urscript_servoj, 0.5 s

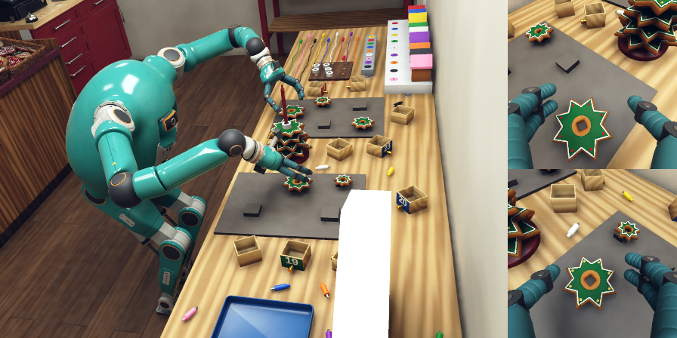R joints 74 79 -27 94 -86 58 -110, 659 -281 74, 56 48 -67, 71 -69 11, 79, tips 0 -49 145, 12 47 146, -12 48 146. L joints 92 79 -48 122 -104 55 -71, 566 120 85, 54 -50 -68, -75 -66 -11, 87, tips 0 53 145, 12 -52 147, -12 -52 147. Torso joints 349. Base. Camera 920 -1399 866, -27 79 -56, 96 23 -14
servoj([1.2872, 1.3860, -0.4783, 1.6403, -1.5030, 1.0053, -1.9199]) # right
rq_move(94) # right
set_thumb([0.000, -0.049, 0.145]) # right
set_index([0.012, 0.047, 0.146]) # right
set_middle([-0.012, 0.048, 0.146]) # right
servoj([1.6003, 1.3840, -0.8294, 2.1356, -1.8214, 0.9655, -1.2329]) # left
rq_move(78) # left
set_thumb([0.000, 0.053, 0.145]) # left
set_index([0.012, -0.052, 0.147]) # left
set_middle([-0.012, -0.052, 0.147]) # left
set_torso([0.349])
set_base([0.000, 0.000, 0.0000])

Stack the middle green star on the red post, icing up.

servoj([1.2909, 1.3880, -0.4774, 1.6417, -1.5032, 1.0084, -1.9171]) # right
rq_move(95) # right
set_index([0.012, 0.048, 0.146]) # right
set_middle([-0.012, 0.048, 0.147]) # right
servoj([1.5548, 1.4795, -0.8462, 2.1323, -1.7601, 0.8736, -1.3185]) # left
set_index([0.012, -0.052, 0.146]) # left
set_middle([-0.012, -0.051, 0.146]) # left
set_torso([0.347])
set_base([0.000, 0.000, -0.0001])
